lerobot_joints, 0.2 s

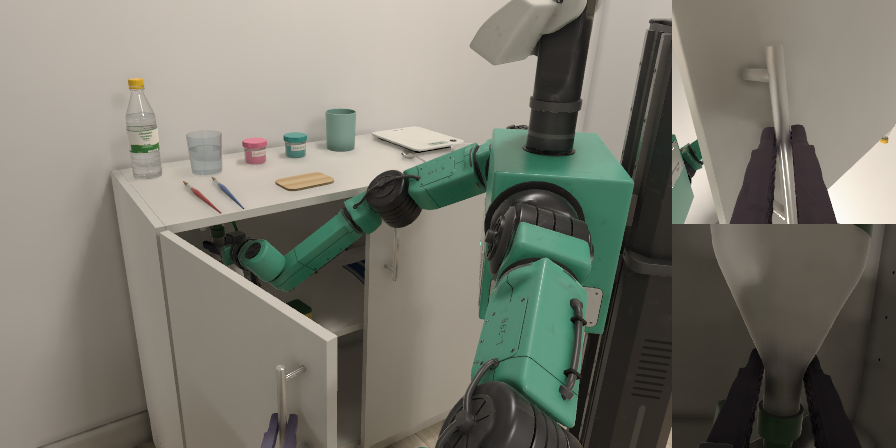R joints 67 14 -121 34 7 -59 129, 724 -302 191, 77 -61 -19, 62 78 0, 31. L joints 13 77 -64 78 2 85 39, 365 251 210, 17 -98 0, 98 17 0, 12. Torso joints 501. Camera 155 809 742, 22 -90 -38, -97 -24 0
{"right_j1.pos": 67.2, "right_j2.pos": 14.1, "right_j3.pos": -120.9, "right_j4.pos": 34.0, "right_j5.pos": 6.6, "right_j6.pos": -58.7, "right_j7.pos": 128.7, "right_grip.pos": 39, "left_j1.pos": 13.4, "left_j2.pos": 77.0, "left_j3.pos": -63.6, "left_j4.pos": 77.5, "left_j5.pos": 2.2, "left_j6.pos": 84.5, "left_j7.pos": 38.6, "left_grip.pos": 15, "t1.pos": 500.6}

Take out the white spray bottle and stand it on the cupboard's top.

{"right_j1.pos": 67.7, "right_j2.pos": 14.9, "right_j3.pos": -120.6, "right_j4.pos": 35.5, "right_j5.pos": 5.9, "right_j6.pos": -59.6, "right_j7.pos": 128.9, "right_grip.pos": 26, "left_j1.pos": 13.1, "left_j2.pos": 77.2, "left_j3.pos": -63.6, "left_j4.pos": 77.5, "left_j5.pos": 2.4, "left_j6.pos": 84.9, "left_j7.pos": 38.3, "left_grip.pos": 0, "t1.pos": 500.9}
